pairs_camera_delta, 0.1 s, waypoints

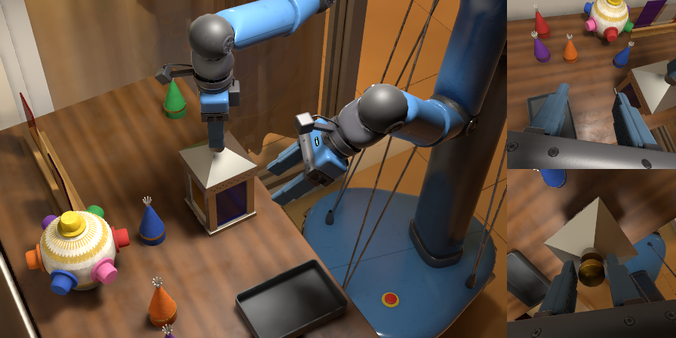R -70 -69 1410, 0 67 74, -6 -74 67, 39. L 44 23 1267, -70 52 49, -9 -74 66, 56. Base. Camera 1233, 0 -67 -75

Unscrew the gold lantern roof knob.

R: rotation rx=+0.1 ry=+34.1 rz=+38.1 | L: position x=+0 y=+0 z=+0 rotation rx=-0.4 ry=-0.2 rz=-0.3
